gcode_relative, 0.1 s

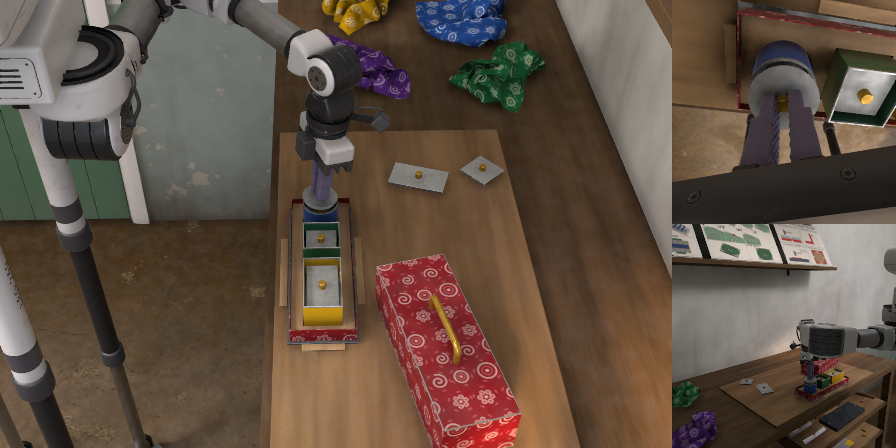R 554 111 102, -10 -4 -99, 37 -93 0, 10. Base. Camera 553 -949 1037, 2 72 -69, 100 -2 0

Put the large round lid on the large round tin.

G91 G1 X-0.1 Y-0.5 Z-1.3 A0.0 B0.0 C0.0 S0.0
